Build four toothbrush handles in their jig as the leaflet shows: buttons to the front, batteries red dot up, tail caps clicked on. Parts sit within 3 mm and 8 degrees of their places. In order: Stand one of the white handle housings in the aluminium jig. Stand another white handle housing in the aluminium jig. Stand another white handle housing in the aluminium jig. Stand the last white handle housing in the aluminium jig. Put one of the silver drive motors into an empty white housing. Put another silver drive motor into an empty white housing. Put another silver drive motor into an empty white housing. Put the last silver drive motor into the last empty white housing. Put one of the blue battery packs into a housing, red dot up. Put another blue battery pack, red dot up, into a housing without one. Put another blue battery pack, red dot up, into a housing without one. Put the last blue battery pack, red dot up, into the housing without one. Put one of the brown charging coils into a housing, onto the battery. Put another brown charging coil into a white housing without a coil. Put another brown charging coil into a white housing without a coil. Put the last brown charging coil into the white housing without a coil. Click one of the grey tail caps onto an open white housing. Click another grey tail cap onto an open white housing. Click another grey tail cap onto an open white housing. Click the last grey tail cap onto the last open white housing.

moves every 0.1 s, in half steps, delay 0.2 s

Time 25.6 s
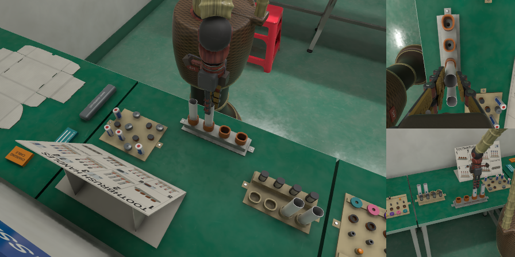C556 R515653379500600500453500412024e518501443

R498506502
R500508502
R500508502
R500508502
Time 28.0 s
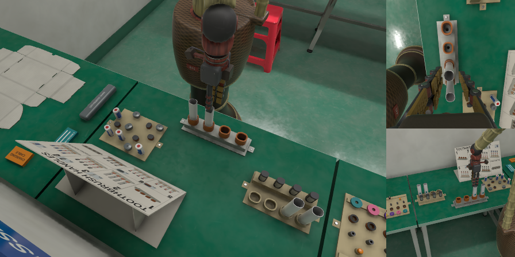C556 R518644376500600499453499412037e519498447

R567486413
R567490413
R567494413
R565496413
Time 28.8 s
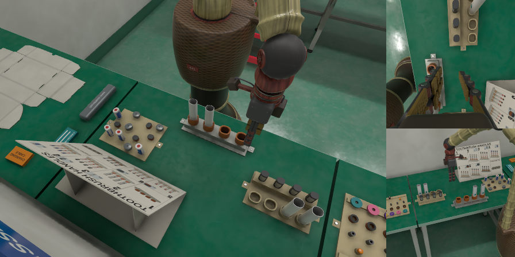C556 R544640340499600501454500411037e531510425

R567504413498498498500
R567508413
R565514413
R559524421
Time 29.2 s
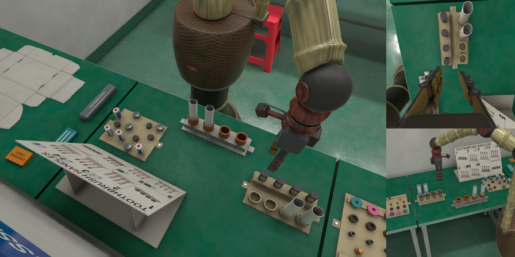C556 R559641322500600501454501411037e539523413

R551534433
R537540453
R522544474
R508534492
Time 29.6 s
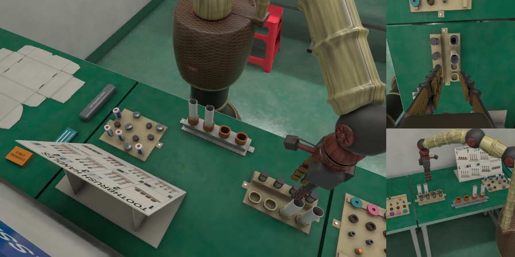C556 R571646304500600501455501411037e546541400

R500522502
hold
R496500504
hold
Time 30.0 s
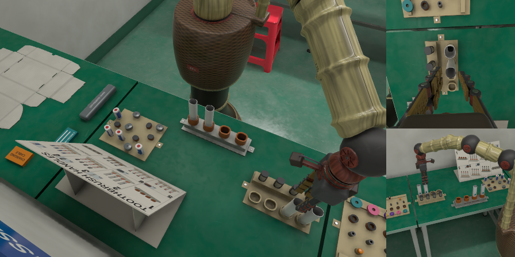C556 R574654300500600501455501411037e548549397

hold
hold
R500496504
R500496506
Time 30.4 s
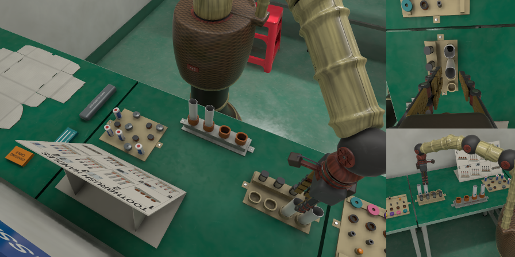C556 R574654300500600500455500411037e547549397

hold
R500494506
hold
hold
R498496504
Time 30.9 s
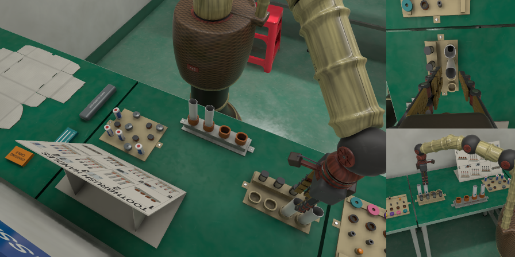C556 R574654301500600500455500411037e547549397

R498500504
R498504502
R500516502
R500528502
R500536504
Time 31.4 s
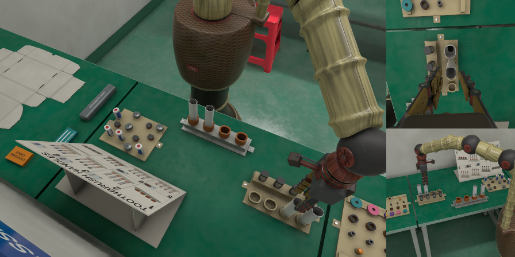C556 R574655301500600500455500411038e547549397

R500532504
R500522504
R498514504
R498506504
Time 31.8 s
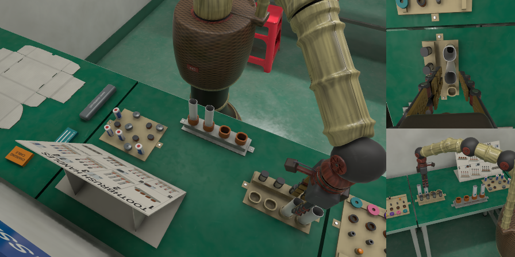C556 R574662300500600500455500411037e548553396

hold
hold
R500494504498500500475
hold
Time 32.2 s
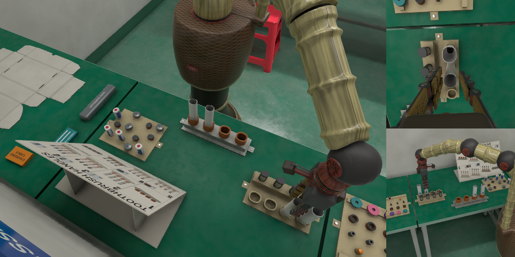C556 R574665300500600500455500411037e548555395

hold
R498496504
hold
hold
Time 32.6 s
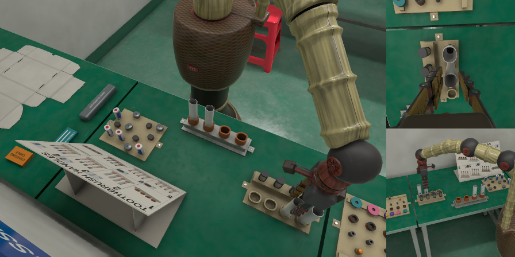C556 R574664300500600499455500411033e548554395

hold
hold
hold
hold
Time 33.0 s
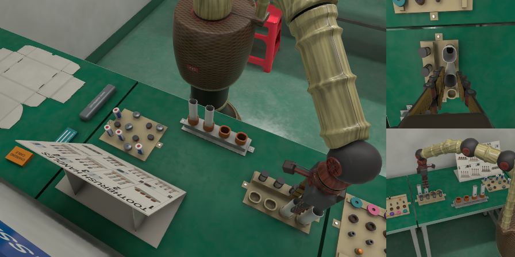C556 R574664300500600500455500411025e548554395

R500486504
R500474504
R498452504
R496434508
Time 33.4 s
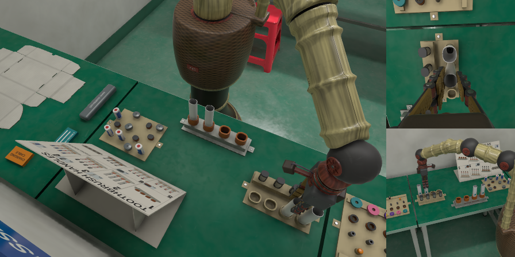C556 R574664300500600500455500411024e548554395

R488420520
R477420538
R463428559
R453440577
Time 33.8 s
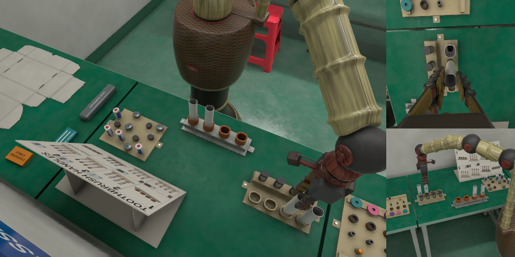C556 R574653302500600499455499411024e547546399

R447454591
R443462595
R441472597
R441478597504500500500
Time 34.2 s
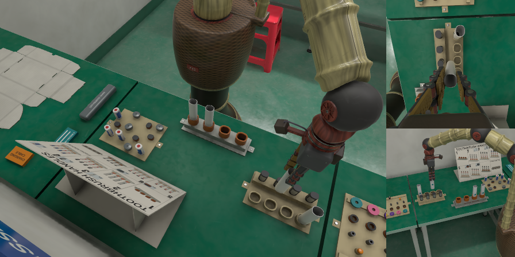C556 R565641316501600498455499411024e541526410

R441484597
R441488597
R441490599
R439492599
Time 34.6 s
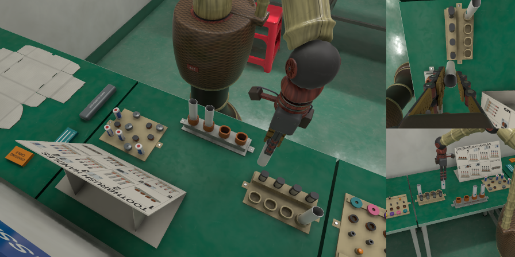C556 R553637335501600499455500411024e535512424

R439498599
R441506597
R445516591502500500500
R451526579
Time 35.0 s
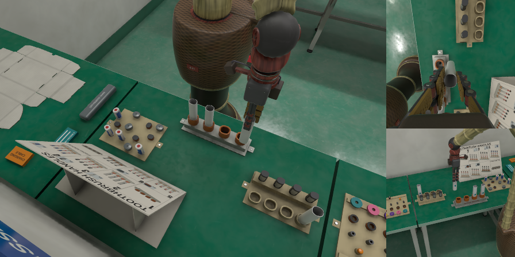C556 R541636355501600499455500411024e528502437

R465538558
R479542536
R492536518
R498522506
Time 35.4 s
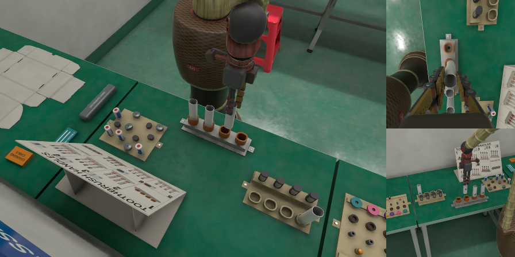C556 R531641370502600500455500411024e524499445

hold
R498500504
R498496504
hold
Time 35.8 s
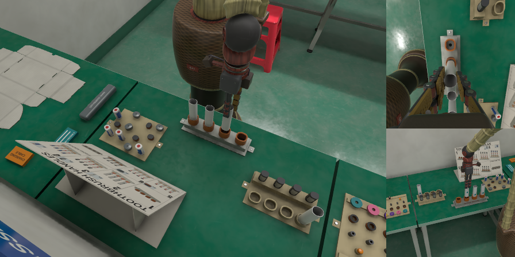C556 R530648372501600501455501411024e524501442

hold
hold
hold
R500496502
hold
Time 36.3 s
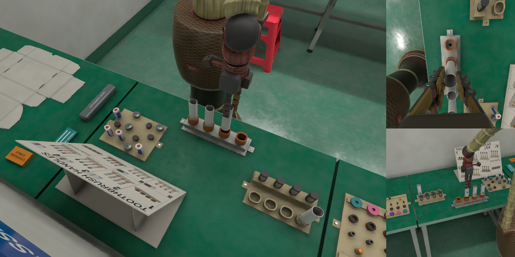C556 R530647372501600500455501411024e524501442

hold
R500498502
R500502502
R500504502
R498506502
R498504502
R498504504500500502500
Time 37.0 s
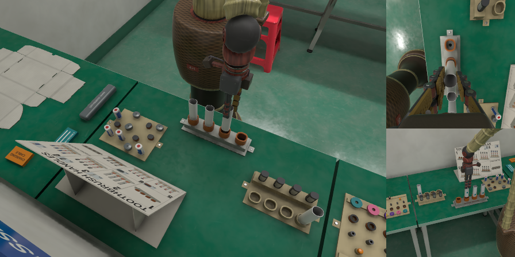C556 R530648372501600500455501411024e524501442

R500504504
R500506502
R500508502
R500508502
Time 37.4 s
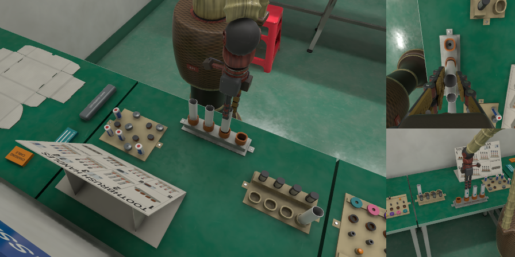C556 R530650372500600500455500411024e524502441

R500508504
R498506502
R498506504
R500506502
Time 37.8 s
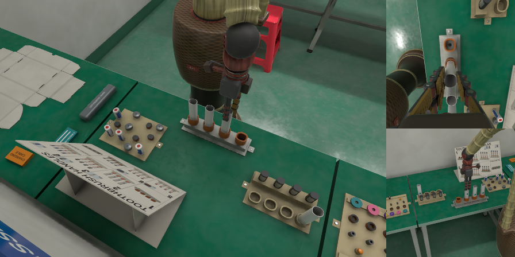C556 R530652371500600501455501411024e524503439

R500508502
R500508502
R498508504
R498508504
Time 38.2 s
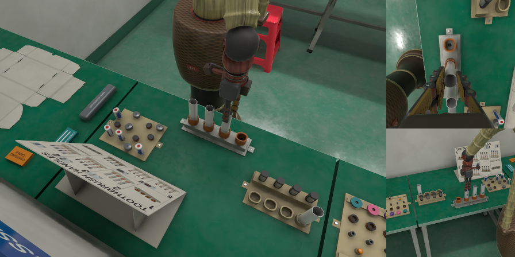C556 R530654371500600501455501411024e525504438

R498508504
R500508502
R500504502500500500513
R500500504
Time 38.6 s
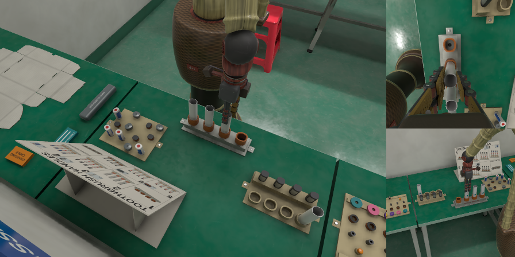C556 R530657371500600500455501411024e525506436

hold
hold
hold
hold
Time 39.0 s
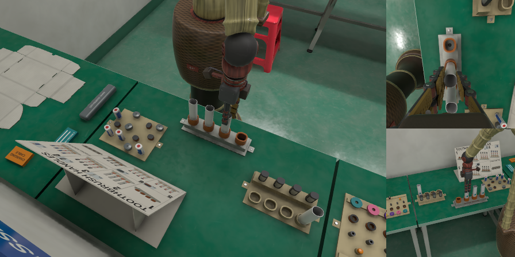C556 R530658371500600501455501411026e525506436

hold
hold
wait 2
R498488502
R498476502
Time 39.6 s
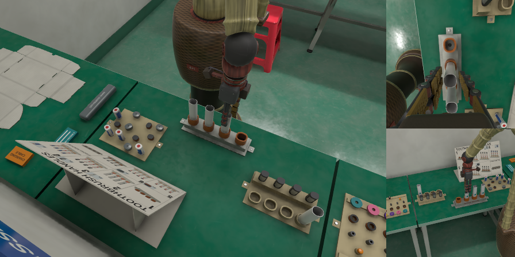C556 R530658372500600501455501411037e525506436

R500456502
R502442500
R512436486
R522442468
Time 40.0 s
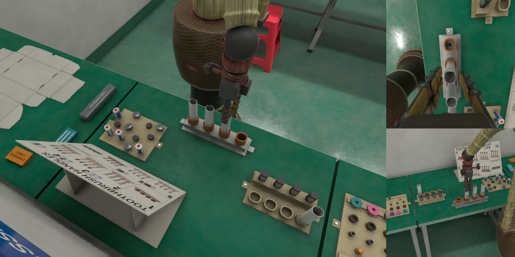C556 R530652372500600500455501411037e524504438

R541456445500500500500
R553468427
R561478417
R563484413
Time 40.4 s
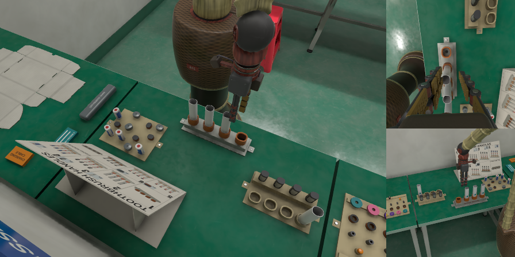C556 R536642363500600500455500411038e526501440

R565490413
R565494413
R565496413
R565498413
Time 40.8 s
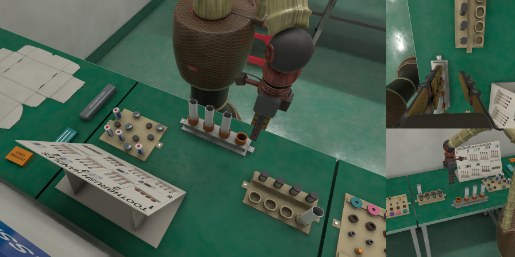C556 R549640345500600501455501411037e532507430

R563500413
R563500413
R563500413
R565504413
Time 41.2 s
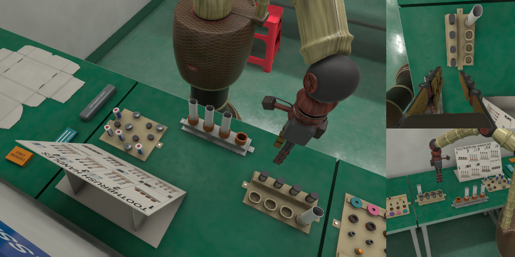C556 R563640326500600501455501411037e539518417

R565508413
R563516415
R557524423
R549532435
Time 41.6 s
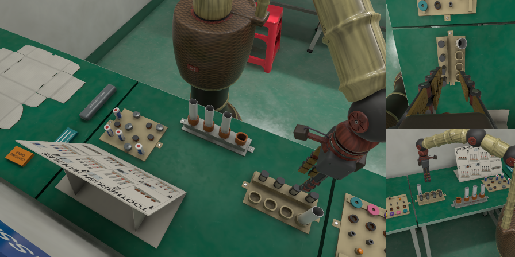C556 R576642308500600501455501411037e547535405

R533538454
R518542476
R506536494
R500522502
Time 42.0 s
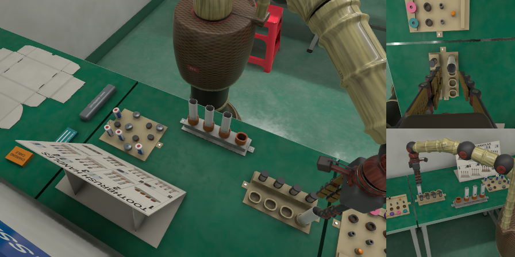C556 R586649295500600501455501411037e553558394

R498508504
R498502506498500500500
hold
hold
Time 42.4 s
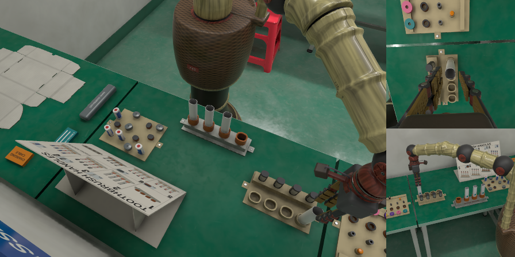C556 R586654294500600500455501411038e554563393

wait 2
R496494506
R496492508
hold
R498494508
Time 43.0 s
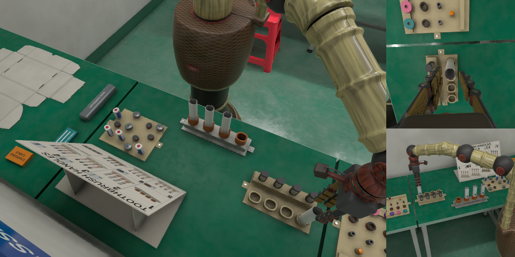C556 R586654294500600500455500411037e554562393

hold
hold
R500502504
R500510506
R500524506
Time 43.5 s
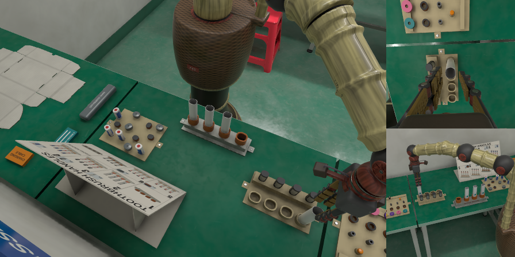C556 R586654295500600500455500411037e554562393

R498532506
R498534506
R498528506
R498518506
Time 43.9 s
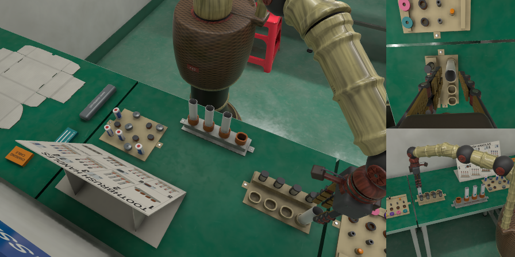C556 R586659295500600500455500411037e554565393

R498510506
hold
hold
R498496506500500500475
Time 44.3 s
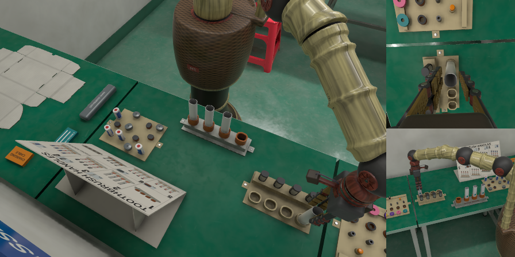C556 R586664295500600500455500411037e554567392

hold
hold
hold
hold
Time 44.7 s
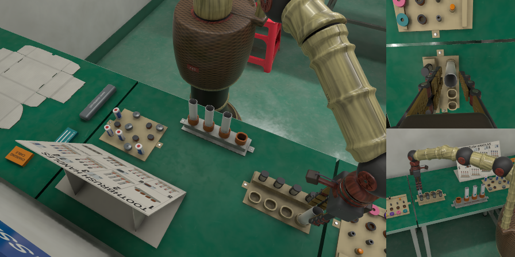C556 R586664295500600500455500411038e554568392

hold
hold
hold
hold
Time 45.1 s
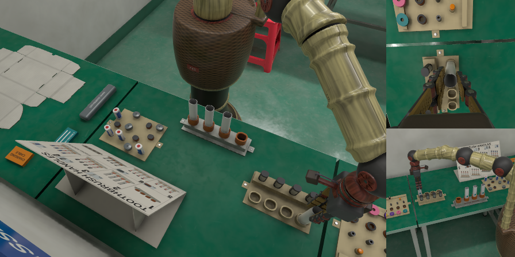C556 R586664295500600500455500411025e554568392

hold
hold
hold
R500486504
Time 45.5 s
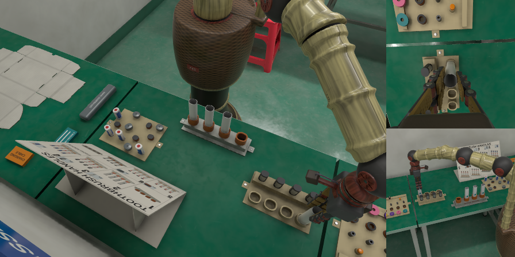C556 R586664295500600500455500411024e554568392

R500474504
R498452506
R496434510
R490420522
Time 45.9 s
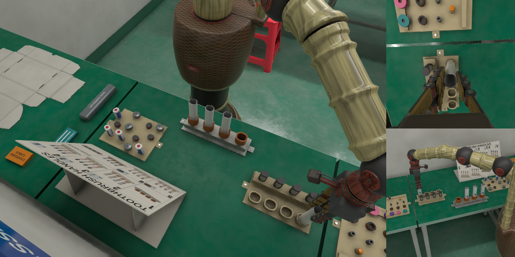C556 R586662294500600500455500411024e554567392

R479420538
R465428560
R455438575
R449450589
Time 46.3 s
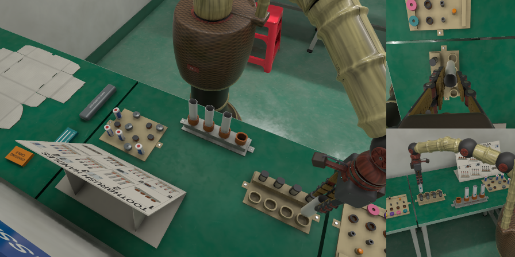C556 R583647299500600499455500411024e552553396

R445460593
R445472595
R445478597
R445484597
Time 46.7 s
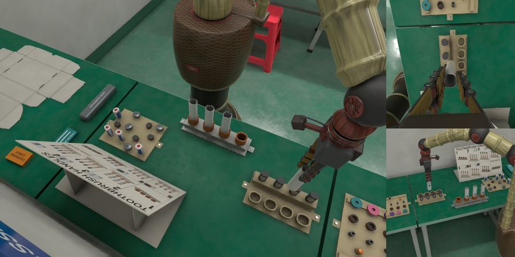C556 R573639317501600499455499411024e546529409

R443486597502500500500
R441490597
R443492597
R443498597
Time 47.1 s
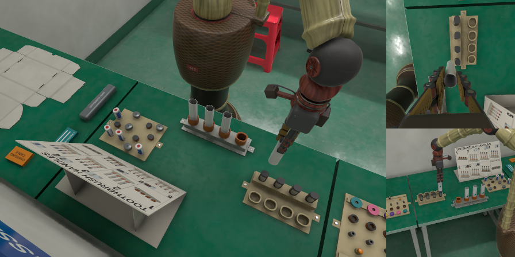C556 R562636336501600499455500411024e539514422

R445506597
R449516589
R455526577502500500500
R467538554
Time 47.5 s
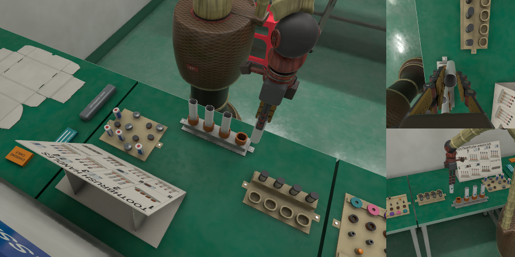C556 R550637355501600499455500411024e533504435

R482542532
R492534514
R498520506
R498506504
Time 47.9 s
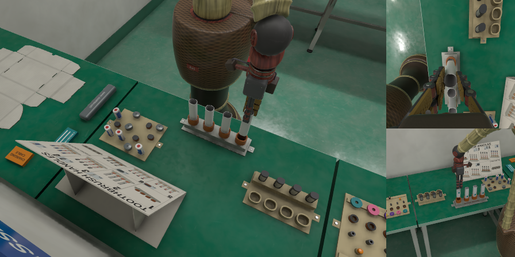C556 R544645364501600500455501411024e530503439

hold
R498496504
hold
hold
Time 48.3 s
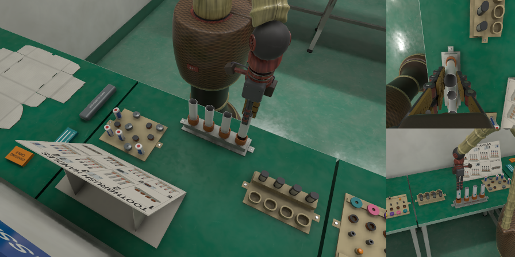C556 R544647365501600500455501411024e530504438

hold
R502496500
R502498498
hold
hold
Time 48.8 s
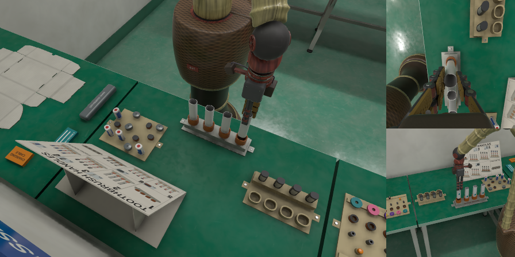C556 R544648364501600500455501411024e531504437

hold
hold
Re504500482
R498502504
R498506504502500502500
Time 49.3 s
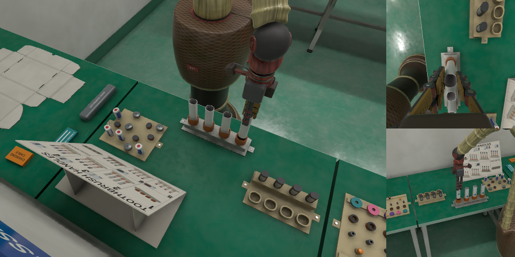C556 R544648364501600500455501411024e531504437

R498508506
R500506504
R500508504
R500508504
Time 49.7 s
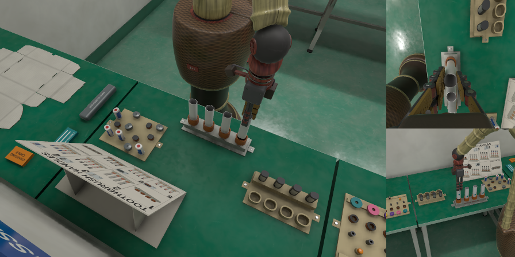C556 R544650364500600501455501411024e531505435

R498508504
R498508504
R500506502
R500508504
